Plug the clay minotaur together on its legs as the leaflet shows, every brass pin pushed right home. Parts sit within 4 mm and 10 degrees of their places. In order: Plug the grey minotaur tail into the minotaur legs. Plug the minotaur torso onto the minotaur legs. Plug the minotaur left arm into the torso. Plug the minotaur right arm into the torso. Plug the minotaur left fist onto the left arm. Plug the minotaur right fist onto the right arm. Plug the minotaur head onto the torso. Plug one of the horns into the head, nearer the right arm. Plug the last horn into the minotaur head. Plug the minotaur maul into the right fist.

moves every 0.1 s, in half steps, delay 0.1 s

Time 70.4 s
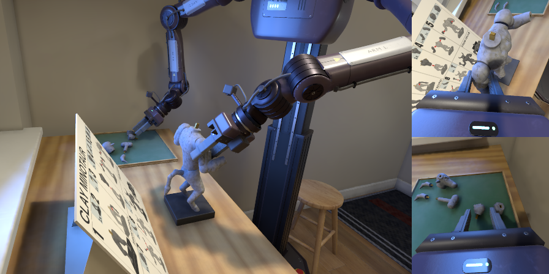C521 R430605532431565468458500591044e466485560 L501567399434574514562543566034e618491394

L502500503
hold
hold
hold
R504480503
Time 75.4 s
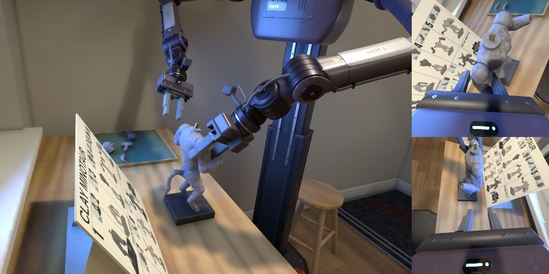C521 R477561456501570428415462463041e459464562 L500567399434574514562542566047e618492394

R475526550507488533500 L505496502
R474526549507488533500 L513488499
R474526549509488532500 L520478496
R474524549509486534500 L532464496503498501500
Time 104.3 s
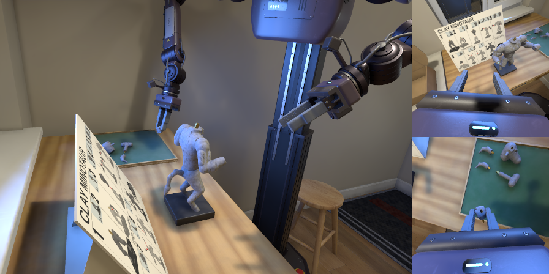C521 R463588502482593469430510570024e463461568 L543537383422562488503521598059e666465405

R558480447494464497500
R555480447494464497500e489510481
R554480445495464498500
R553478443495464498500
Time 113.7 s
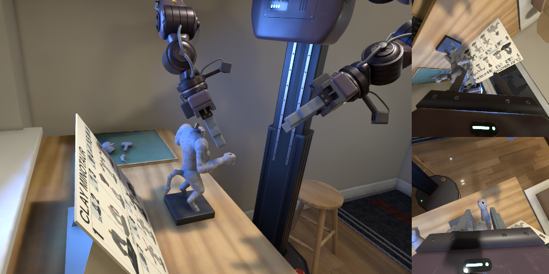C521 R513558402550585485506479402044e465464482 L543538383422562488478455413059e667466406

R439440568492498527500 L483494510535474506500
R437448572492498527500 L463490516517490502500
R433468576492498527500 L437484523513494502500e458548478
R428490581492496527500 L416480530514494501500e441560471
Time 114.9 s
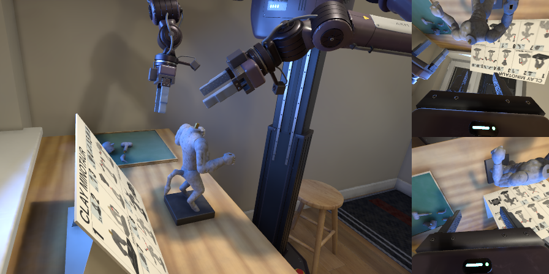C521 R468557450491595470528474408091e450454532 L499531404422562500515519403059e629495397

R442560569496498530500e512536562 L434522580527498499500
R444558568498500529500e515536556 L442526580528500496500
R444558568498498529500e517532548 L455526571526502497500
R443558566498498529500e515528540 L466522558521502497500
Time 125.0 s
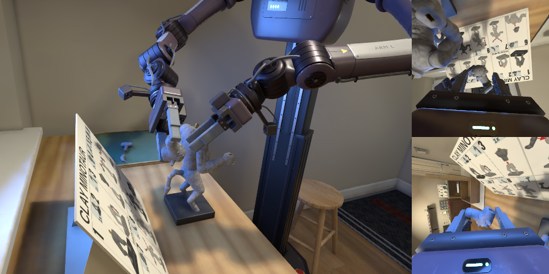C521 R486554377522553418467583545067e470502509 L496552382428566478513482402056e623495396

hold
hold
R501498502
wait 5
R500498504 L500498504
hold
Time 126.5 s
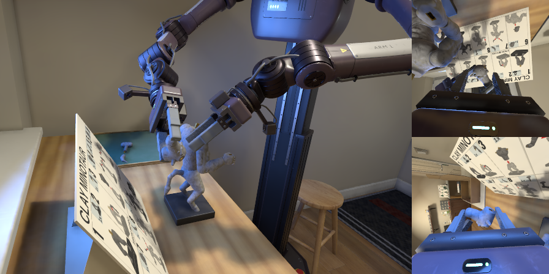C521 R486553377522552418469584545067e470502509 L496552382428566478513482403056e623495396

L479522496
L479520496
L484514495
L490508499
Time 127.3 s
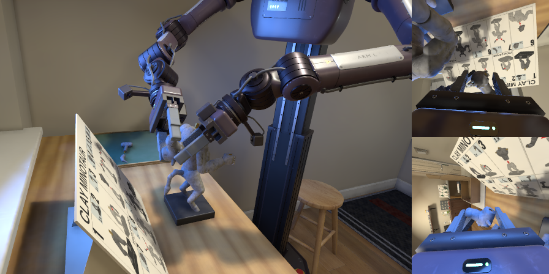C521 R486553377522552418469584545067e470502509 L489558380428566478513482403056e616498397

L502498503500500500460
L503498501500500500460
hold
L501498502500500500460
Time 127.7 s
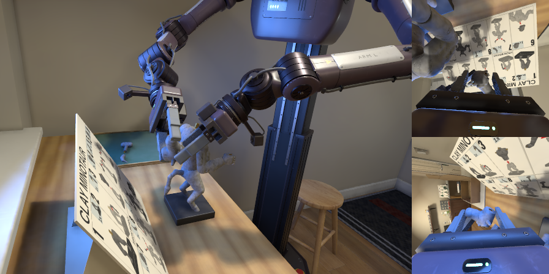C521 R486553377522552418469584545067e470502509 L489558380428565478513483402055e616498397

L503498501500500500460
R502500503500500500513 L501496502500500500490
L500496500498500501490
L500496500498500501490
hold
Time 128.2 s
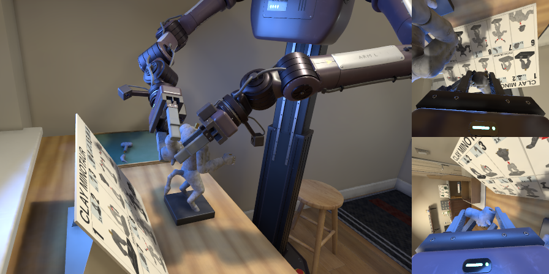C521 R486553377522552417469584544067e470502509 L490558380428566479513483402040e616498397

L501498502
hold
R502496503
R499488514
R495482528
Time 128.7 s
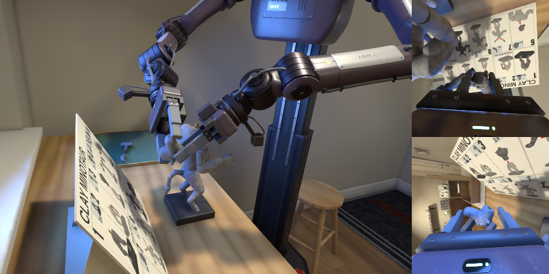C521 R486553377522552417469584544080e470502509 L489558380428565479513482402039e616498397

R490476540
R490472544
R493476536
R496486523
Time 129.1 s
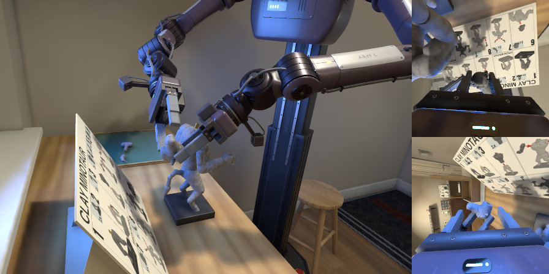C521 R484549383522552417469584545080e467501517 L489558380427565479513482402039e616498397

R500494509
R501498502
hold
hold
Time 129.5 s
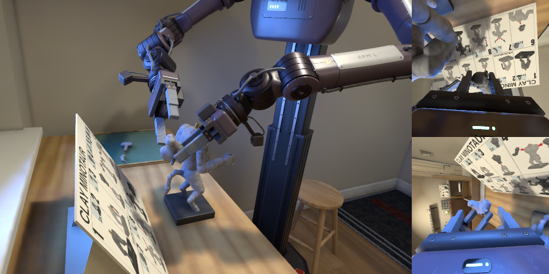C521 R483547387522552418469584545080e466500520 L489558380428566479513482402039e616498397

R494504517500498504481 L519494510501504502500
R480514534501494511460 L541492516499510503500
R468526554503492519460 L565490523498518501500
R458534569505490525460e482474537 L584486531498524501500e576466492
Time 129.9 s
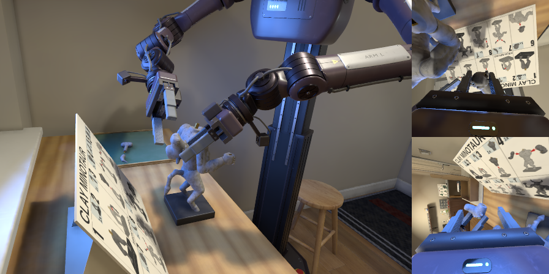C521 R481549391522553418465582544080e465499523 L493557381426565481510482402039e621497397

R451540577506486527461 L590480539498526501500e579458495
R448540579506484527500 L584478547497526499500e572460499
R447544582507486526500 L561476553496524497500
R447542582507486526500 L538474552498522497500
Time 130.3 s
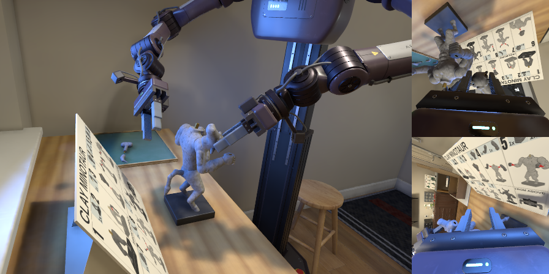C521 R472556405519560422447573543041e461493533 L510554388424565492493481402039e639488396

R446542580507484526500 L516478541498516497500
R446544580508484527500 L504486528494512497500
R446542580507482526500 L501492513477524499500
R447542582507482526500 L502496503454542500500
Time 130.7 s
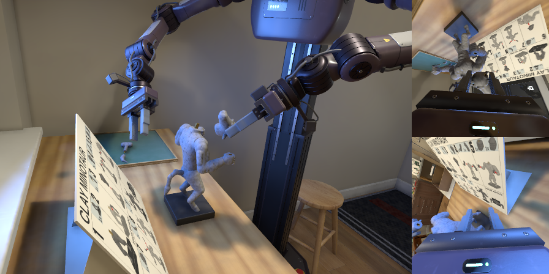C521 R458567425514568428427556539037e460488543 L517549399426567502478478405039e643485396

R450542583507482526500 L503498501439556502500
R450542583509482525500e495478516 L504498503430562502500
R449540581509482525500 L503498501427564504500
R446540580508482523500 L501498502429566503500
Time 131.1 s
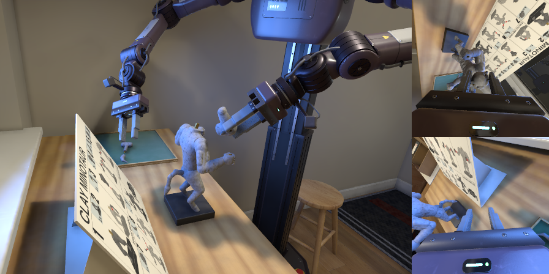C521 R446577443510575434413538530037e459482549 L517549399426567502446442439039e642482395

R450542583510480522500 L503500501428566501500
R448540579510480522500 L503498501426566502500
R449540581510480522500 L503498501426566502500e490482490
R449540581510480522500 L503498501427566504500
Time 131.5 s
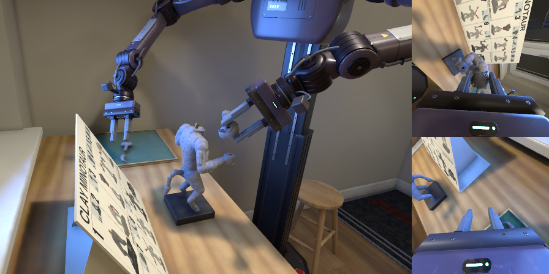C521 R434586461506581441404520518037e459480552 L517549399426567502433426510039e641479393

R450542576512480521500 L503498501429566503500
R455542568511482519500 L503500501428564501500
R464540550508486514500 L503498501426564502500
R477538529504492507500 L503498501429564503500
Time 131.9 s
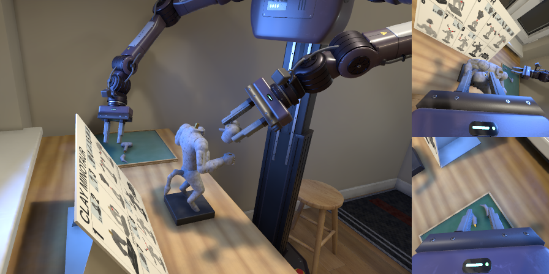C521 R422596478501586448400504504037e460481551 L517549399426567502457451576039e640476391

R490530508502496503500 L503498498435560502500
R500518496 L504498503445550501500
R502508495 L498490517468534500500
L492478534488522495500
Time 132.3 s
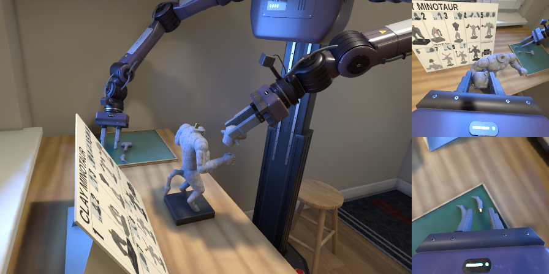C521 R419603481501586450400500499037e460486547 L517549399426567502495491599039e639474390

L475464550494522490500e450480480
L456456561492526486500e424478474
L446458560489526481500
R502498499 L446466551489522481500
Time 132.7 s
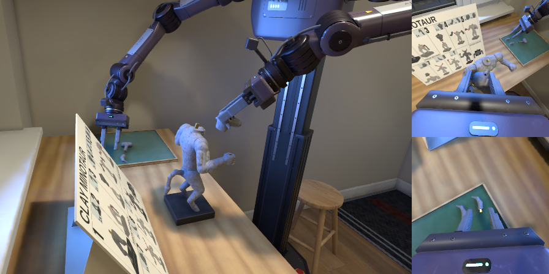C521 R419604481500587450400500499037e460486547 L511542409432572510518503598039e629470387

L451480536492514486500
L465498524496508493500
L481508511498504497500
L494514501
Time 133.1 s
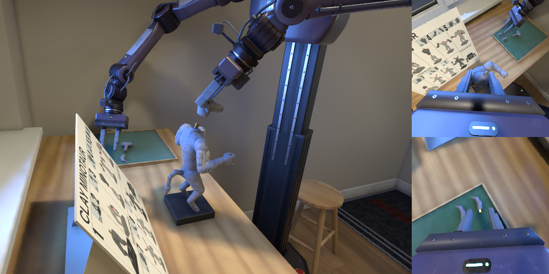C521 R418604481501587450400500499037e460486547 L499538418442580513530506595039e611468385

L502510499
hold
L503500501
hold
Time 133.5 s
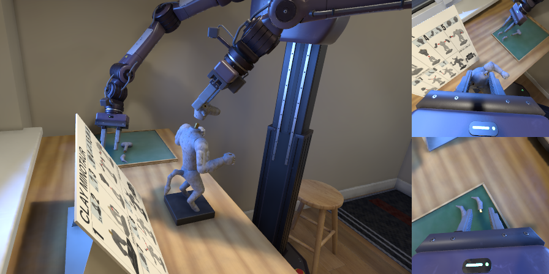C521 R419604481500587450400500499037e460486547 L498540418442581513531507595039e608468385

hold
hold
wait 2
L504498500
R503496498 L505498497
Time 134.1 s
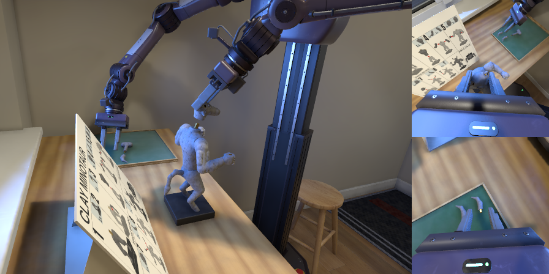C521 R419604481501587450400500499037e460486547 L498540418442581513531507595039e608469385

hold
hold
hold
L503504498
L503510496499500503500
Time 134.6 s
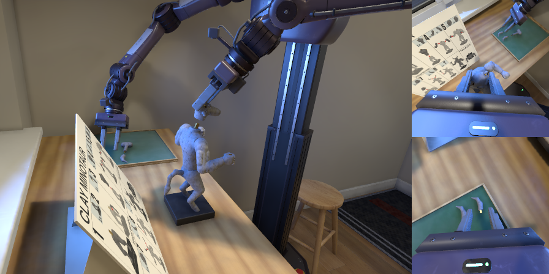C521 R419604480501587450400500499037e460486547 L498540417442581513531507595039e609469385

L501512497
L499512498
L500508500
L502506499
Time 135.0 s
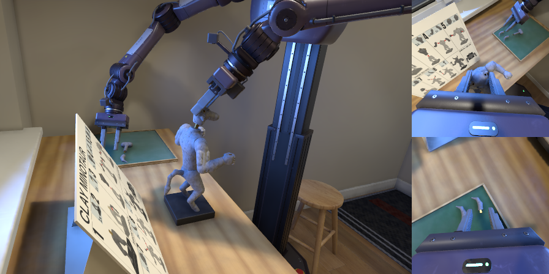C521 R419604480500587450400500499037e460486547 L498544417441580513531507595039e609470385

hold
L503500501
hold
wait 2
L502504499
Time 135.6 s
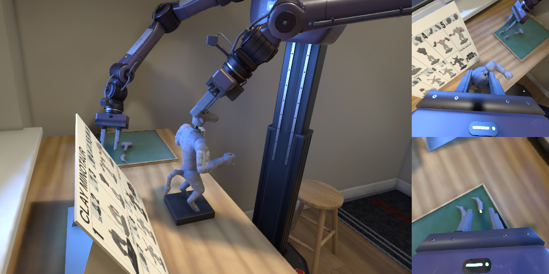C521 R419604480501587450400500499037e460486547 L497544417441580513531507595039e608471385

L500510500499500498500
L500510500
L500508500
hold
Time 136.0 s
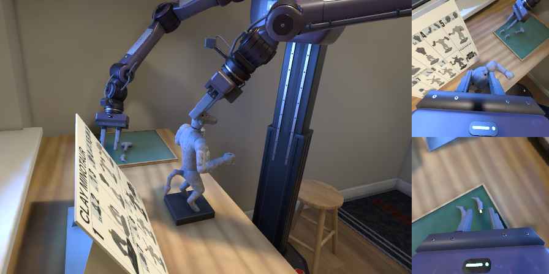C521 R419604480501587450400500499037e460486547 L497546416442581512531507595039e607471386

hold
hold
R503498501
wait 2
R503510494 L503502501500500500513
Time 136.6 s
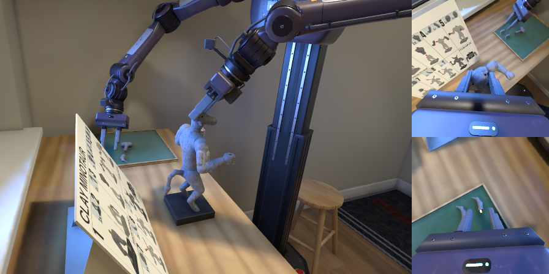C521 R419604480501587450400500499037e460486547 L497546416442581512531507595039e607471386

R505522484503502501500
R504526479
R502524483501500502500
R503520489
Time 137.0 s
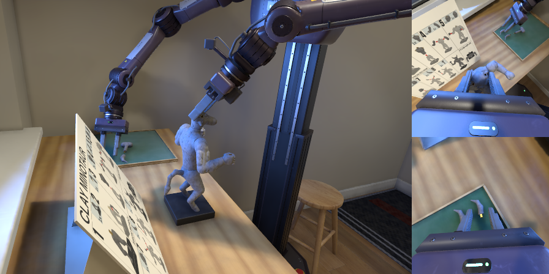C521 R419609477500587451400500500037e461490542 L497546416442581512531507595039e607471386

R502512492
R503506496
hold
hold
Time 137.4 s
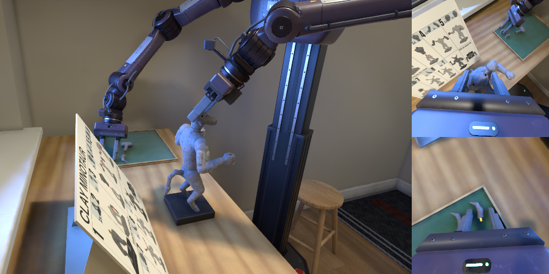C521 R419611475500587451400500500037e462493539 L497547416442581512531507595052e607472386

R505498502500500500463
hold
hold
R503498501
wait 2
